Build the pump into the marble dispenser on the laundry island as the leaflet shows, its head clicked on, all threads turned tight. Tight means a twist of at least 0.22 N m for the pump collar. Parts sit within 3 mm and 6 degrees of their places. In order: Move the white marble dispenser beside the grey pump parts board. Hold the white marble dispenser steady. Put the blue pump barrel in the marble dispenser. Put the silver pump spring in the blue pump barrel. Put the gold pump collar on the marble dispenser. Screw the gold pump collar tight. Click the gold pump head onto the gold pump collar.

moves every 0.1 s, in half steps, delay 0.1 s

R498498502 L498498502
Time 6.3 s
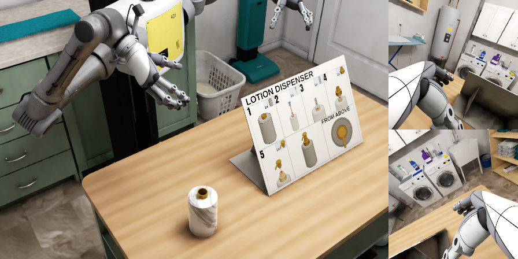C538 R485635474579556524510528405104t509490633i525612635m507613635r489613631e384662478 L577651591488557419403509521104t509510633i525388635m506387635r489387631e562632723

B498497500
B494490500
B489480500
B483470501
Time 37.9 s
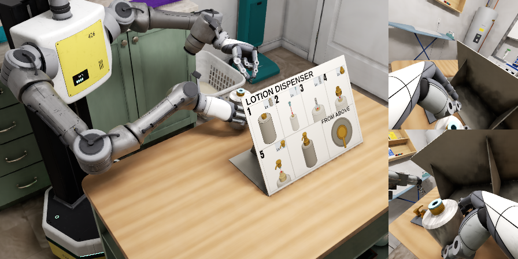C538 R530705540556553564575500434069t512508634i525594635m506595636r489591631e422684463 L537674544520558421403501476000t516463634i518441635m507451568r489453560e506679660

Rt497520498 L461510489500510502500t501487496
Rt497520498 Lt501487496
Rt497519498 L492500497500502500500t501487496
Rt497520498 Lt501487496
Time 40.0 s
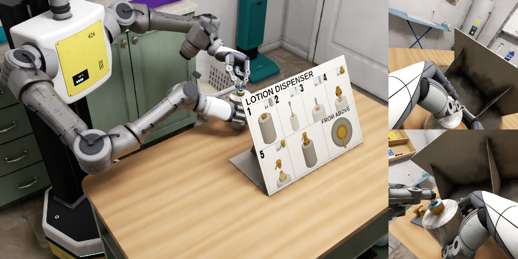C538 R530705540556553564575500434069t512509634i525593635m506595636r489591631e422684463 L532681542511554417402493482000t516463634i518441636m507451568r489453560e504685662

Rt497518498 Lt500487496
Rt497518499 L496500498t500487496
Rt497518499 Lt500487496e502496500
Rt497518499 Lt500487496
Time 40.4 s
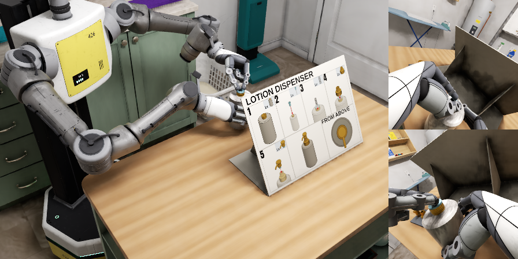C538 R530705540556553563575500434069t512508634i525593635m506595636r489591631e422684463 L532683542511554417402493482000t516463634i518441636m507451568r489453560e503687662

Rt497520498 Lt500487496
Rt497521498i499490500 Lt500487496
Rt497522498m500494499 L498498500t500493498i501506498
Rt497521498 Lt500499500i500501500
Rt497521498 L498500500t500501500i500499500
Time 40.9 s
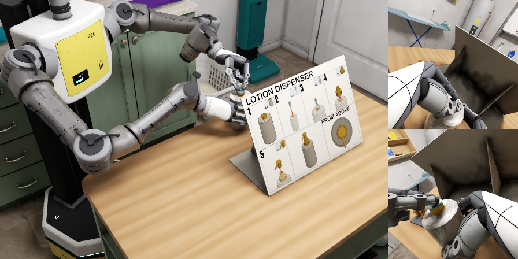C538 R530705540556553564575500434069t512509634i525593636m506594636r489591631e422684463 L532683542511554417402493482000t516463634i517441636m507451568r489453560e503686662

Rt497521498
Rt497521498 Lt500501500
Rt498521498 Li500499500
Rt498521498 L496488502t499505499i499495499m500500501
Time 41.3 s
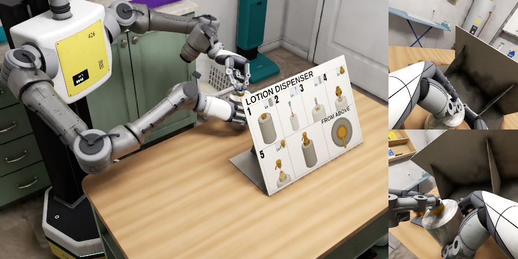C538 R530705540556553564575500434069t512509634i525593636m506594635r489591631e422684463 L532684542511554417402493482003t516465634i517440636m507451568r489453560e503686662

Rt498521498 L495472508t499508499i499488499m500499504r500502505
Rt498521498 L495460514t499510500i499487500m500502507
Rt498521498 L495458514t498510500i499487500m500501504r500501506
Rt498521498 L495468510t498510500i499489500m500503505r500501506
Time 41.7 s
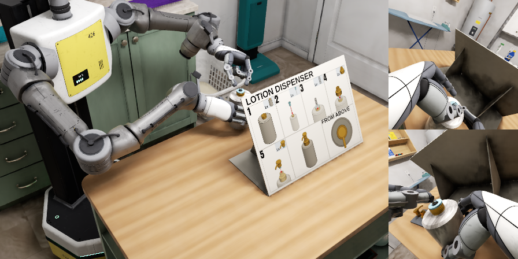C538 R530705540556553564575500434069t512509634i525593636m506594635r489591631e422684463 L531679544511554417402493482016t515472634i517429635m507452572r489455564e504683663

Rt497521498 L496482504t499508500i500491500m500502504r500501505
Rt497521498 Lm499500505r500501504
Rt497521498 Lt500501500
Rt498521498 L496498500t500499500m500499502
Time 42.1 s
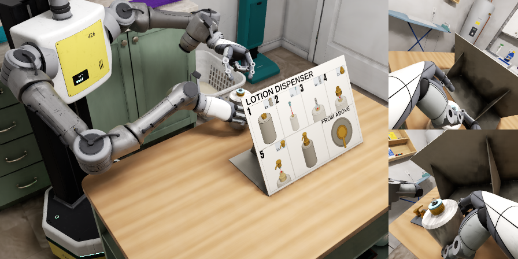C538 R530705540556553564575500434069t512509634i525593636m506594635r489591631e422684463 L531675546511554417402493482031t513483634i516417635m507454578r489456570e504680664

Rt498521498 Lt500500501i500498501m500500502
Rt498521498 Lt499506502i502491502m500499513
Rt498521498 Lt497516501i505481501m499490533
Rt498521498 Lt496522499i507480500m499460549
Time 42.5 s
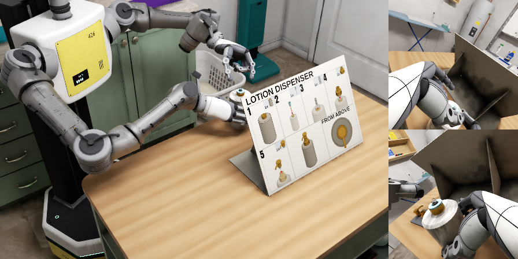C538 R530705540556553564575500434069t512509634i525593636m506594635r489591631e422684463 L531675546511554417402493482039t512487635i517410637m506454589r489456571e504680664

Rt498521498 Lt497520497i506483498m501444540
Rt498521498 Li504490498m501454518
Rt498521498 Lm501473502
Rt498521498 Lt500502500m500486499
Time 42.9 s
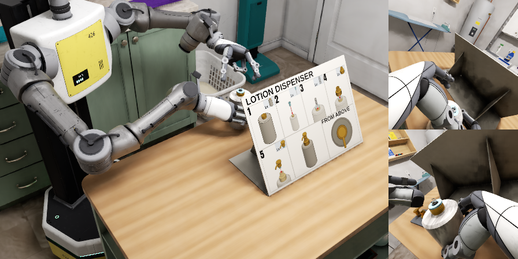C538 R530705540556553564575500434069t512509634i525593636m506594635r489591631e422684463 L531675546511554417402493482099t509509633i525390635m506398636r489456571e504680664

Rt498521498 Lm500492500
Rt498521498
Rt498521498 L510498505506506498500t501493501i501503501m500506501
Rt498521498 L533496515513516493500t502490501i500507501m500511500
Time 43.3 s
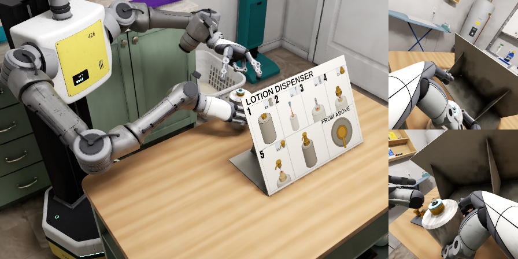C538 R530705540556553564575500434069t512509634i525593636m506594635r489591631e422684463 L531675546511555417402493482104t509510633i525388635m507387635r489456571e504680664

Rt497521498 L550494526521524490500t502489500i500510500m500511500e492444547
Rt498521498 L555494532523526488500t502490500i500510500m500510500e491436543
Rt498521498 L555492530523528488500t502490500i500509499m500510500
Rt497521498 L554494528523528488500t502490500i500509500m500511500
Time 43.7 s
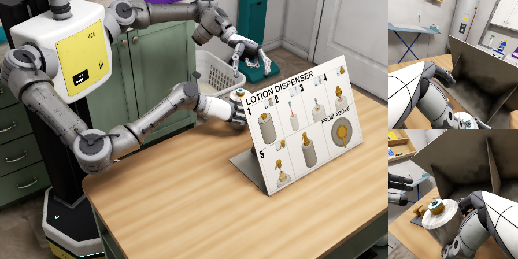C538 R530705540556553564575500434069t512509634i525593636m506594635r489591631e422684463 L541676551502566425400501498078t511495634i525400636m507402636r489456571e503671672

Rt497521498 L555492530523528486500t502490500i500510500m500511500
Rt497521498m501494500 L554496528523526486500t501491500i500510500m500505500
Rt498521498 L552500524523526488500t501497500i500504500m500505500
Rt497521498 L552506520523526488500t500498500i500504500m500504500
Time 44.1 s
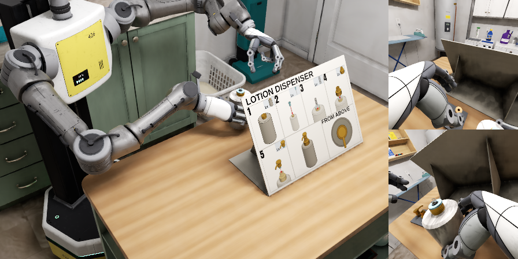C538 R530705540556553564575500434069t512509634i525593636m507595636r489591631e422684463 L553676557494578438402508519055t513484634i525413636m507413636r489456571e501660677

Rt498521498 L549512516523526486500i500501500m500502500
Rt498521498 L545518512523526486500t500494499i500504499m500503499r500500498
Rt498521498 L543524509523526486500t500499500i500502500m500501500r500501500
Rt498521498 L542532503525526488500t500497500i500502500m500503500r500501500
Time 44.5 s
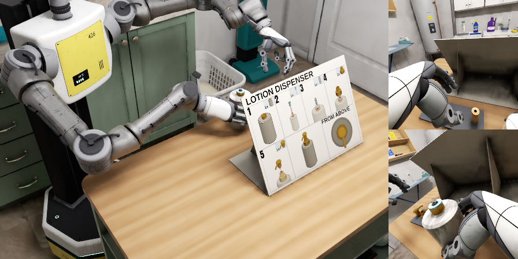C538 R530705540556553564575500434069t512509634i525593636m507595636r489591631e422684463 L564680561490588453409511540048t514480634i525416635m506417635r489456570e503656674

Rt498521498 L540538499525526488500t500502500m500499500r500500501
Rt498521498 L538540497523526486500t500501500
Rt498521498 L538542497523526486500
Rt498521498 L538542497523526486500
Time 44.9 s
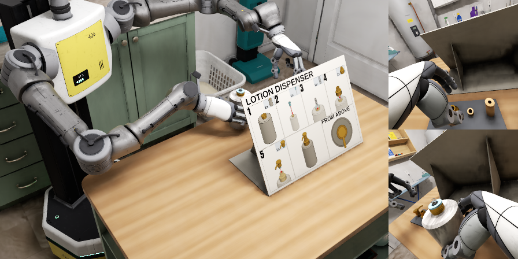C538 R530705540556553564575500434069t512509634i525593636m507595636r489591631e422684463 L573689562491595471420510559048t513481634i525417635m506417635r489457571e507656666

Rt498521498 L536544499525528486500
Rt498521498 L536542503523528486500
Rt498521498 L537542505523526486500
Rt498521498 L537540509523526486500
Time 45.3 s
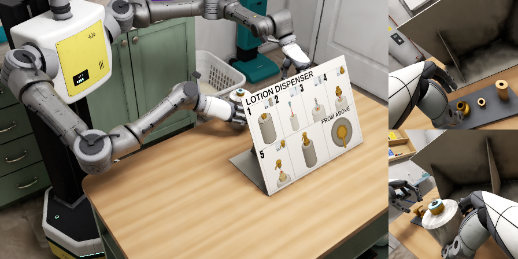C538 R530705540556553564575500434069t512509634i525593636m507595636r489591631e422684463 L581699563495599489434505575049t513481634i525417635m506416635r489457571e510658657

Rt498521498 L527530506519520490500
Rt498521498 L512514503
Rt498521498
Rt498521498m500494499 L496496500500500498500
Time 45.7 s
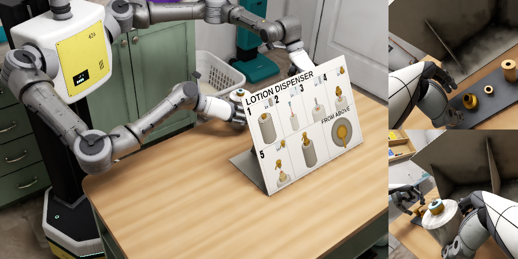C538 R530705540556553564575500434069t512509634i525593636m507594636r489591631e422684463 L587704564499600500443500582049t513481634i525417635m506416635r489457571e512660650

Rt498521498
Rt498521498 L490506495
Rt498521498 L479524488502500498500e500512496
Rt498521498 L475538484e500518496
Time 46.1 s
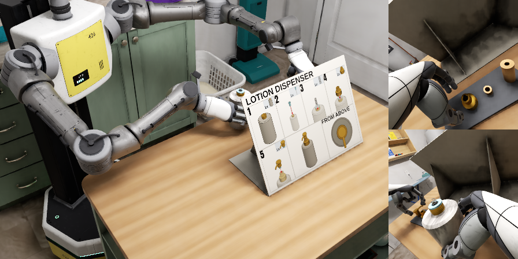C538 R530705540556553564575500434069t512509634i525593636m507594635r489591631e422684463 L586705564500600500443500582049t513481634i525417635m506416635r489457571e512660650

Rt498521498r500497501 L479540488e500518496
Rt498521498 L487536493
Rt498521498 L494526497
Rt498521498 L496516498
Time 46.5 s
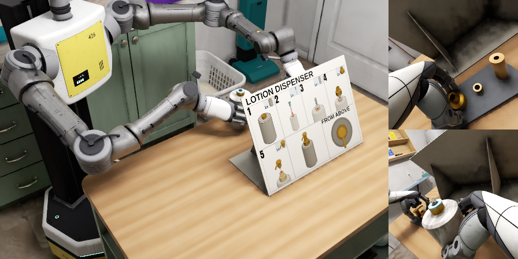C538 R530705540556553564575500434069t512509634i525593636m507594635r489591632e422684463 L583714562500600501443500582049t513481634i525417635m506416635r489457571e512663651

Rt498521498r500498500 L496506500500500498500
Rt498521498 L496500500
Rt498521498
Rt498521498
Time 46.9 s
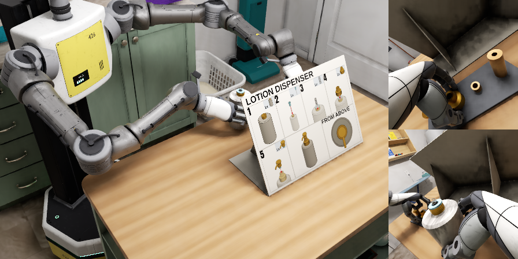C538 R530705540556553564575500434069t512509634i525593636m507594635r489591632e422684463 L583716562501600500443500582049t513481634i525417635m506416635r489457571e512664651

Rt499531495i499484498m500491499r500496500 Lt500497500i500503500m500503500
Rt500535494i499482498m500489499 Lt501494500i500507500m500507500
Rt500536494i498481498 Lt501491500i500510500m500509500
Rt500536494r500495499 Lt502490500i500510500m500510500
Rt500536494 Lt501492500i500505500m500505500
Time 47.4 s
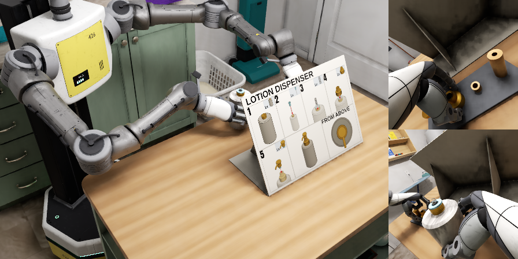C538 R530705540556553564575500434068t512509634i525593635m507594635r489591632e422684463 L583716562501600500443500582034t514475634i525425635m506424635r489457571e512664651

Rt500536494m500489499 Lt500501500i500501500m501500500
Rt500536493r500495500 Lt501489497i499506498m500505498r500500498
Rt500536493 Lt502477493i499512496m500511495r500500497
Rt500536494 Lt503468489i498516495m499515494r500500497
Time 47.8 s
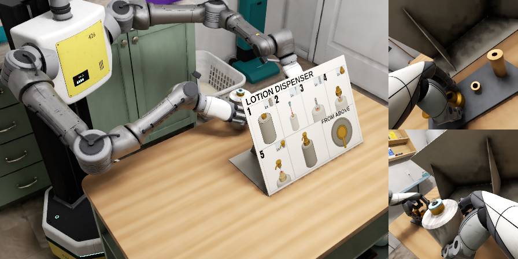C538 R530705540556553564575500434068t512509634i525593635m507594635r489591631e422684463 L583716562501600500443500582031t515473634i525427635m507427635r489457570e512664651

Rt500535494 Lt503470489i498516495r500500497
Rt500536494 L496484498t503472491m499513496r500500497
Rt500536494 L496464500t502479494i498513497m500510497r500500497
Rt500536493 L492442499500496500500t502479494r500500497
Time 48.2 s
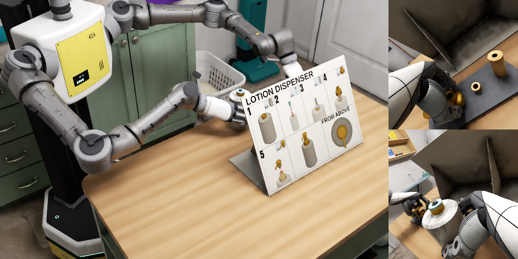C538 R530705540556553564575500434068t512509634i525593635m507594635r489591632e422684463 L582714561501600500443500582029t515472634i526427635m506427635r489457566e512664651

Rt500536493 L486430495500492500500t502478494r500499497
Rt500536494 L477434490500482500500t502478494r500499497
Rt500536494 L471450490500470500500t502475492i498514496m499512496
Rt500536494 L467462487500464500500t503472490i498516495m499513495r500499498
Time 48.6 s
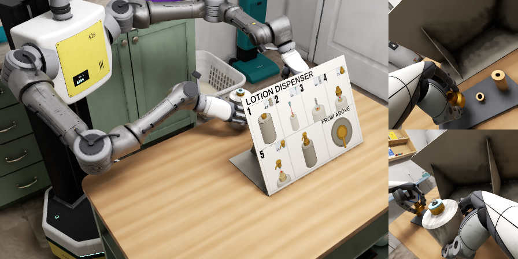C538 R530705540556553564575500434068t512509634i525593635m507594635r489591632e422684463 L580701560501600500436501576029t515473634i525428636m507427635r489456562e512659652

Rt500536493 L465468487500462500500t503469489i498517495m499514495
Rt500536493 L463468485500462500500t503469489r500499499
Rt500536493 L463468485500462500500t503469489m500514494r500499499
Rt500536494 L463468485500462500500t503469489e508486477
